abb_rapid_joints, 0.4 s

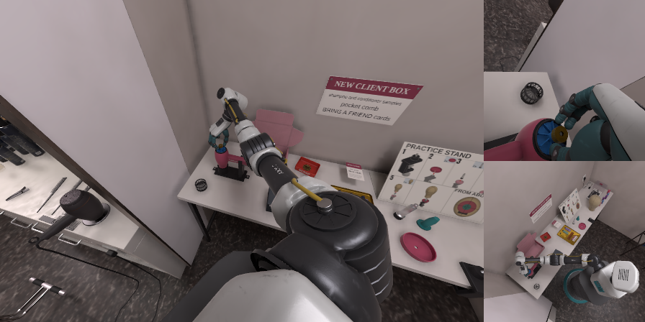R joints 57 30 44 55 -103 -85, 552 -415 205, 0 1 -100, 30 95 1, 26, tips 15 26 124, 24 67 125, 6 67 125, -10 40 66, -21 39 60. Torso joints 455. Base. Head -45 47. Camera 50 -62 738, 48 -48 -73, -71 -71 0
MoveAbsJ [56.7,30.3,43.9,55.0,-103.2,-85.0], vmax, fine, tool0;
g_MoveTo 25.7;
Set_thumb [14.7,26.5,124.3];
Set_index [23.8,67.0,125.3];
Set_middle [6.0,67.4,125.1];
Set_ring [-10.0,40.3,66.1];
Set_little [-20.9,39.0,59.6];
Set_torso [455.4];
Set_base [0.0,0.0,0.0];
Set_head [-45.1,46.8];

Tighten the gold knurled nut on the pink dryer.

MoveAbsJ [56.9,30.1,43.5,54.6,-103.4,-85.5], vmax, fine, tool0;
g_MoveTo 23.0;
Set_thumb [14.7,29.5,124.3];
Set_index [23.8,64.0,125.3];
Set_middle [6.0,64.9,125.1];
Set_little [-21.4,38.2,59.0];
Set_head [-45.0,46.7];
